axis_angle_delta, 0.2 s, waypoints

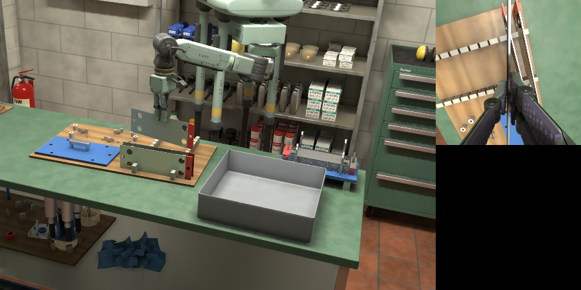R 560 -545 206, 4 -3 -100, 62 -78 4, 3. Base. Camera 2142 -1042 870, -83 37 -42, 38 92 7

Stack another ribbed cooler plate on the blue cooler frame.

position: 0.0 0.0 1.1; rotation: -0.04 -0.21 -0.98 16.9; gripper: 0.0
base: 0.0 0.0 0.0
